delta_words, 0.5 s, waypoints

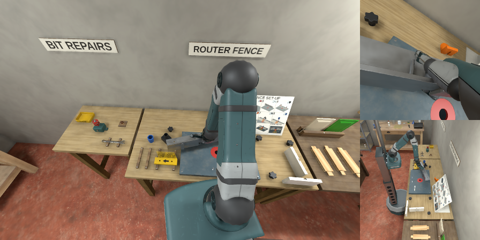R 129 807 431, -18 94 -30, 24 34 91, 0, tips 65 95 79, 22 50 88, 5 48 83. Base. Camera 925, 0 78 62, 100 0 0

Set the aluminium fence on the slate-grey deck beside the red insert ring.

R right 1 up 3 tipaway 1t499500500i500498495m500499494 B445508334
